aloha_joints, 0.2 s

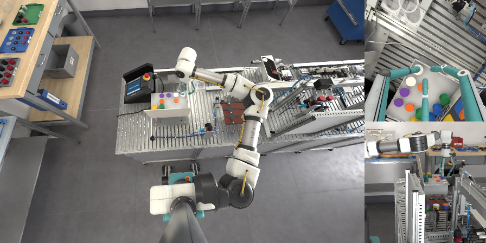R joints 105 28 -93 94 99 -91 -114, 634 -76 145, -1 0 -100, -100 1 1, 29, tips 0 -21 200, 18 11 200, -18 10 200. Torso joints 292. Camera 107 -11 978, 36 -3 -93, -8 -100 0
[1.829, 0.488, -1.625, 1.637, 1.724, -1.595, -1.987, 0.16, 0.000, -0.021, 0.200, 0.018, 0.011, 0.200, -0.018, 0.010, 0.200, 0.292]

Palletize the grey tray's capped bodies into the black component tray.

[1.804, 0.355, -1.620, 1.530, 1.705, -1.581, -1.961, 0.17, 0.000, -0.021, 0.200, 0.018, 0.010, 0.200, -0.018, 0.010, 0.200, 0.291]
